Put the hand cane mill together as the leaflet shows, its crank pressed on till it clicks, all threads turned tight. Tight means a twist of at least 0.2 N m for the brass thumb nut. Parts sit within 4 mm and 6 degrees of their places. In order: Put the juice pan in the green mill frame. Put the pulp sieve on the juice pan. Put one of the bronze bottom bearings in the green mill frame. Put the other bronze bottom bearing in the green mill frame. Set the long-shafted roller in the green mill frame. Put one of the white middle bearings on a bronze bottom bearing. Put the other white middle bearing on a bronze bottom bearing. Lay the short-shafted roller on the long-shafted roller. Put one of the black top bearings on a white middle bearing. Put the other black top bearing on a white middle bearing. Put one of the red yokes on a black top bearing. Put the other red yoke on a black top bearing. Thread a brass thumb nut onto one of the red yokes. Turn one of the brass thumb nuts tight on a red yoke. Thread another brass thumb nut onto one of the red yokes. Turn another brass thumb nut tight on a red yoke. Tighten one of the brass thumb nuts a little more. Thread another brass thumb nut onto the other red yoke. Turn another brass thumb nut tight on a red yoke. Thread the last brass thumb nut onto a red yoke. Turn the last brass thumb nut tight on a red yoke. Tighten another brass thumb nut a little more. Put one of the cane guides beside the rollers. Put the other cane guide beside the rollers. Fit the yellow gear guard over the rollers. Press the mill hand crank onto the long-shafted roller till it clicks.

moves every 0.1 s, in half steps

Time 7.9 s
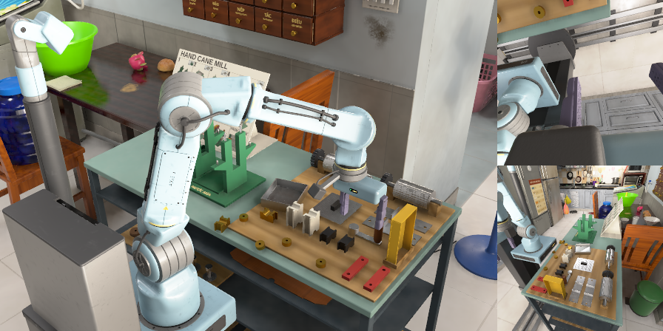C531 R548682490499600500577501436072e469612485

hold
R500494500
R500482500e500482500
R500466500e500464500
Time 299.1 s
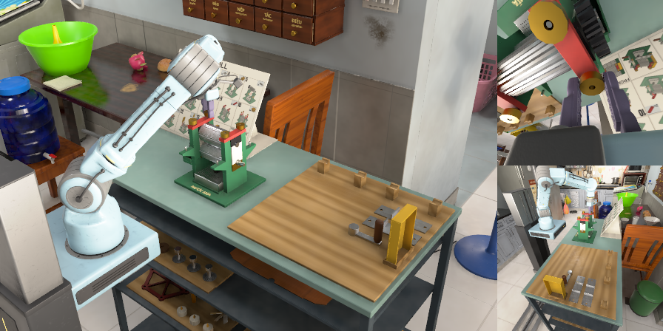C531 R466691631500600500455500589025e464620553

R486504500498602500500e410430530
R488502502498602500500e416442531
R487502504498602500500
R489502504500602500500
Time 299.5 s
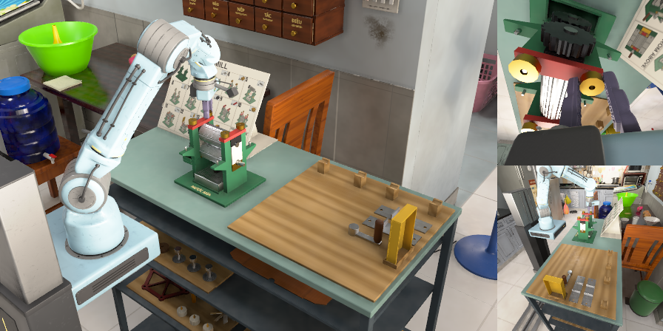C531 R464691631499600499530501595025e448608558

R489502508500606500500
R490502509500608500500
R492502511500606500500
R494502511500608500500e478492521
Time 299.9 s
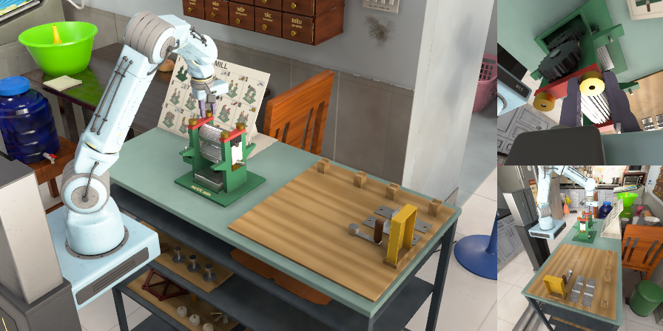C531 R462691633500600499590500544025e441605563

R496502512500608500500
R498502512500608500500
R500502512500606500500
R502502511500608502500
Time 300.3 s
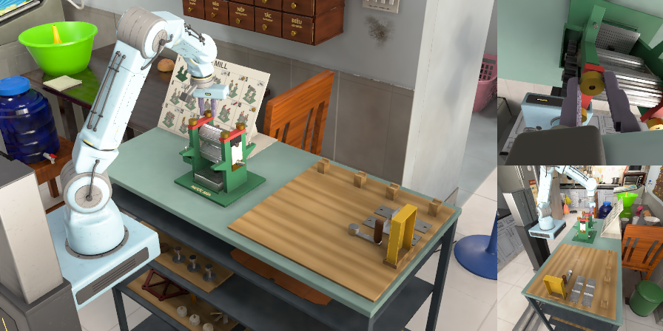C531 R462691635500600499593500464025e436603567

R505502509500606502500
R507502507500606502500e491500517
R507502505500608502500e493502515
R510502504500610502500e490500514
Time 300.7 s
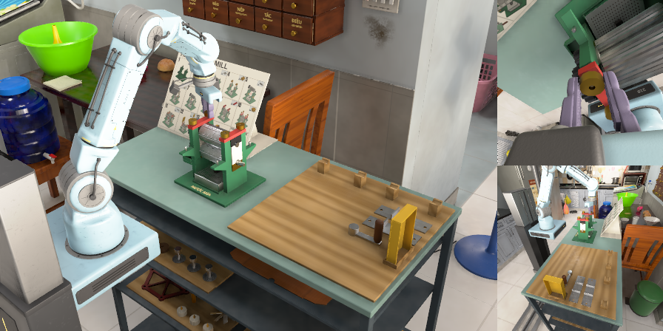C531 R464691637500600499539499408025e433603571

R510502502500614500500e487500516
R511502498500614500500
R509502495500614500500
R509502493500614500500
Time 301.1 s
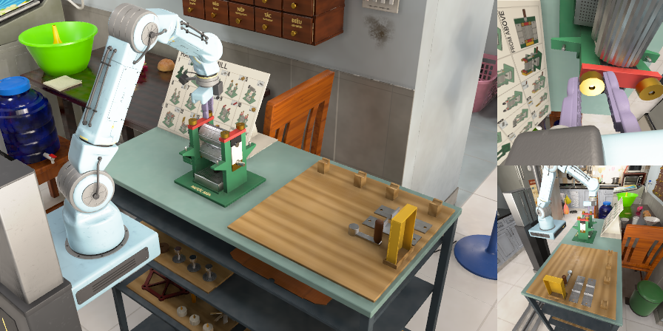C531 R466691637500600499456499410025e430603574

R507502493502612500500
R506502491502610500500
R504502490500612500500
R500502490500608500500
